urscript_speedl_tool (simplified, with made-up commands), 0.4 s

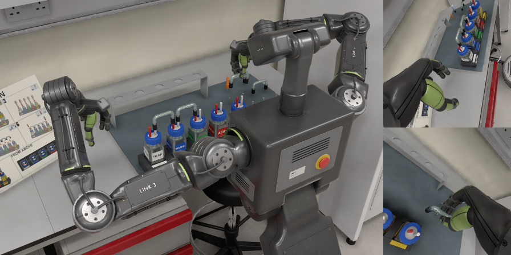R 159 795 1375, 0 100 1, -47 -1 88, 7, tips 15 34 125, 24 56 125, 6 56 125, -10 42 56, -22 42 51. L -274 755 978, -1 100 -1, -31 -1 -95, 60, tips 15 -9 124, 24 -85 125, 6 -85 126, -10 -40 66, -22 -40 59. Base. Camera 1038, -1 60 80, 100 2 0

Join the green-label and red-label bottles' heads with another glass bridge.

right: speedl(in_tool([0.267, -0.099, -0.017, 0.00, 0.00, 0.00]), a=5)
right: rq_move(255)
right: set_thumb([0.000, 0.000, 0.000])
right: set_index([0.000, 0.000, 0.000])
right: set_middle([0.000, 0.000, 0.000])
right: set_ring([0.000, 0.000, 0.000])
right: set_little([0.000, 0.000, 0.000])
left: speedl(in_tool([-0.001, 0.000, 0.000, 0.00, 0.00, 0.00]), a=5)
left: rq_move(94)
left: set_thumb([0.000, 0.000, 0.000])
left: set_index([0.000, 0.000, 0.000])
left: set_middle([0.000, 0.000, 0.000])
left: set_ring([0.000, 0.000, 0.000])
left: set_little([0.000, 0.000, 0.000])
set_base([0.000, 0.000, 0.000])
